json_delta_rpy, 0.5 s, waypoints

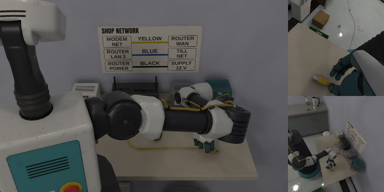R 227 -581 44, 17 -21 -96, -90 35 -24, 12, tips 15 34 124, 23 61 126, 6 60 125, -10 40 66, -21 39 60. Base. Camera -616 -42 994, 77 -25 -59, -33 -94 -2

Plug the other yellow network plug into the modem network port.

{"arm": {"position": {"x": -5.6, "y": -8.5, "z": -13.7}, "rotation": {"roll": 0.0, "pitch": 0.3, "yaw": 3.5}, "thumb": {"thumb_x": 0.1, "thumb_y": 0.1, "thumb_z": 0.0}, "index": {"index_x": -0.2, "index_y": -0.3, "index_z": -0.6}, "middle": {"middle_x": 0.0, "middle_y": 0.2, "middle_z": 0.1}, "ring": {"ring_x": 0.0, "ring_y": 0.0, "ring_z": 0.1}, "little": {"little_x": 0.2, "little_y": 0.0, "little_z": 0.1}}, "base": {"forward": 0.0, "left": 0.1, "turn_left": 0.0}}
